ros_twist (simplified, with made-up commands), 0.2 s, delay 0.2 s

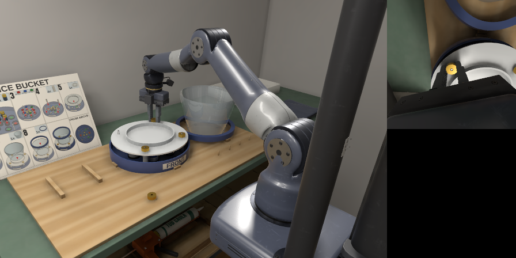R 696 -72 98, 0 -1 -100, -94 -33 0, 24. Base. Camera -206 607 583, 64 -64 -42, -69 -72 4

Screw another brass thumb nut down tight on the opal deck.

twist: {linear: {x: 0.001, y: -0.002, z: -0.001}, angular: {x: -0.02, y: 0.01, z: -1.94}}
gripper: {position: 0.000}
cmd_vel: {linear: {x: 0.000, y: 0.000}, angular: {z: 0.00}}
